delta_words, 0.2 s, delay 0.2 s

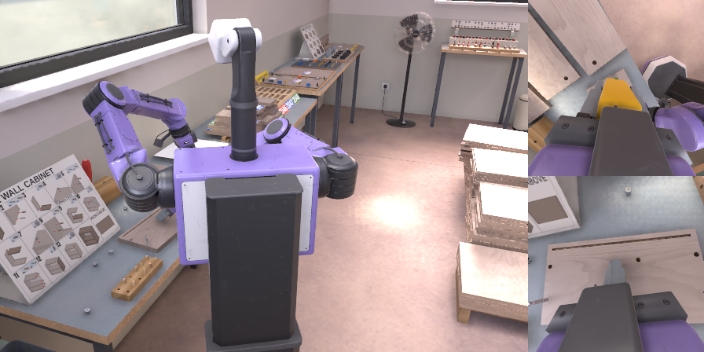R -355 827 1433, -64 73 23, 33 -1 94, 0. L -253 670 1544, 24 96 12, 45 0 -89, 46. Base. Camera 1663, 0 42 91, 100 -1 0

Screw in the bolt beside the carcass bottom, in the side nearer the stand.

R right 1 down 11 tipnear 1 tipright 1 L left 1 down 14 away 2 cw 1 close 10
